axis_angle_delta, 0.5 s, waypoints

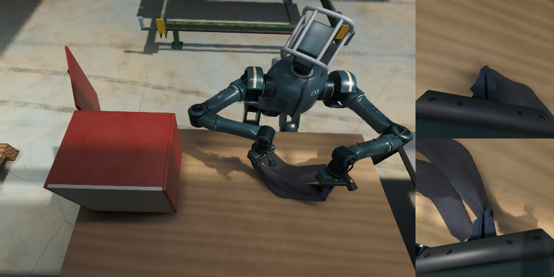R 409 -181 903, 12 7 -99, 57 -82 1, 3. L 538 92 907, 42 0 -91, 3 -100 1, 3. Base. Camera 821 -413 1819, -50 0 -87, -4 100 2

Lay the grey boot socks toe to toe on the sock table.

right position: -5.5 3.4 0.3; rotation: -0.23 0.38 0.90 7.2; gripper: 0.0
left position: -7.4 4.3 0.3; rotation: 0.09 0.06 0.99 5.6; gripper: 0.0
base: 0.0 0.0 0.0
